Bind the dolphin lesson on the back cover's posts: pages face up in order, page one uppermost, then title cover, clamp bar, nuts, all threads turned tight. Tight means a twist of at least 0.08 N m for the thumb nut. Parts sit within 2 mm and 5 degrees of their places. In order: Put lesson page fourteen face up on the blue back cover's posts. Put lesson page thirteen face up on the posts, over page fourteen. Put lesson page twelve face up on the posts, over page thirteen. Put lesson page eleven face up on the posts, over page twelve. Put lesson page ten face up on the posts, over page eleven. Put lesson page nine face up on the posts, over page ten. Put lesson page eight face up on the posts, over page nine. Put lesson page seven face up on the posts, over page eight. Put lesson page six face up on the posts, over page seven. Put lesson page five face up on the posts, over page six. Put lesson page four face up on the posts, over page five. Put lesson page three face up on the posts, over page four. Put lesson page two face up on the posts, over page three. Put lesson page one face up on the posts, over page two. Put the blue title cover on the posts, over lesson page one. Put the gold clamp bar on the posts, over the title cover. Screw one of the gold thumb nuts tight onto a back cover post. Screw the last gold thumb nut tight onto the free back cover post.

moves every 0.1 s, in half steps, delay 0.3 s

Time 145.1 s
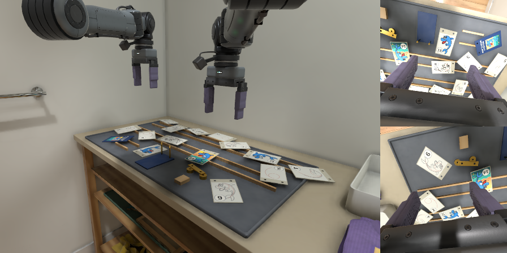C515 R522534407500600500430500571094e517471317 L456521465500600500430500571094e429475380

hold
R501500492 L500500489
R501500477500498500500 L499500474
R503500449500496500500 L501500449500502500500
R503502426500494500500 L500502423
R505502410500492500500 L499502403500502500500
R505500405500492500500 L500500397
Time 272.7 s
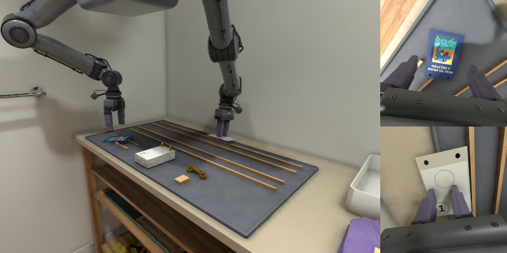C515 R538586514491599488429485431030e525486446 L414572502500600500522500598094e351475461

R489502489
R491502490
hold
hold
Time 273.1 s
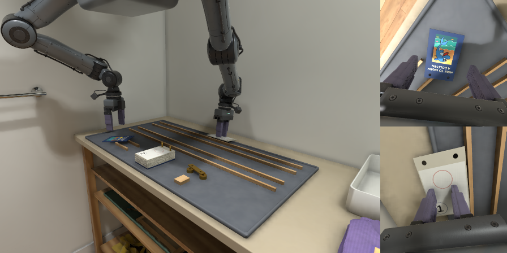C515 R537586513491599488429485431030e524488443 L414572502500600500522500598094e351475461

hold
R497492497501500498500
R498482495503500497540
R496484483509500493540
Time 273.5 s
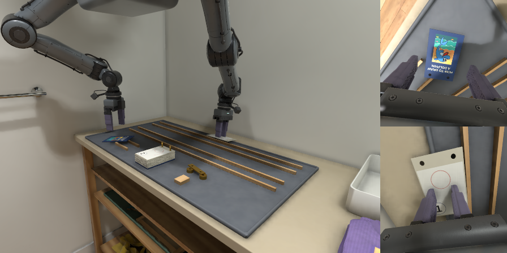C515 R536585512491599488429486431030e524489442 L414572502500600500522500598094e351475461

R490490470514500491540
R487498473510500495540
R495500491503500499540
R502498505500500500540
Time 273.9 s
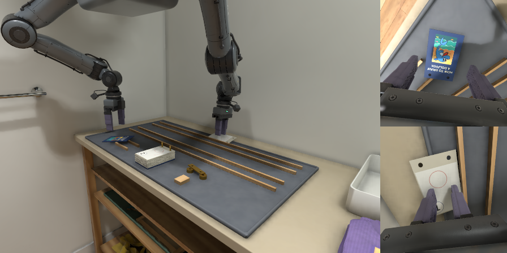C515 R535582509496600495429494430030e522498430 L414572502500600500522500598094e351475461

R501498503500500500536
hold
R499502497
hold
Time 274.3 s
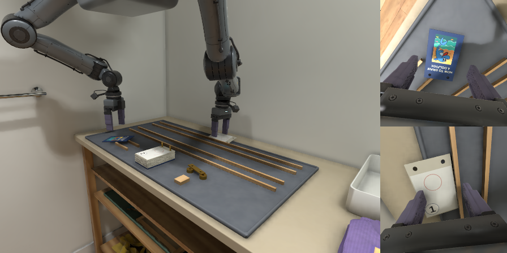C515 R534582508496600497429495430070e521499428 L413572502500600500522500598094e351475461

hold
hold
hold
R500508500
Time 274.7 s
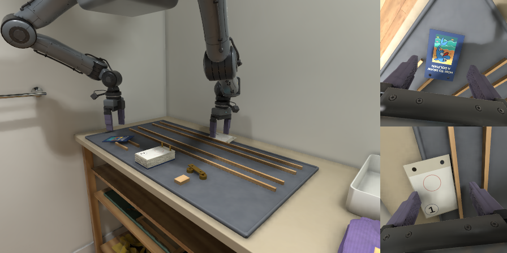C515 R534582507496600497429495430094e521499427 L413572502500600500522500598094e351475461

R500516500
R500518500
R500516500
R500512500
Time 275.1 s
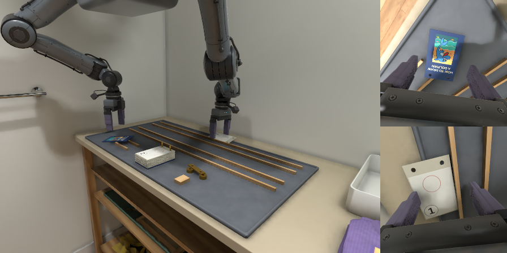C515 R534584507496600496429495430094e521499428 L413572502500600500522500598094e351475461

R500508500
R500506500
R500506500
hold
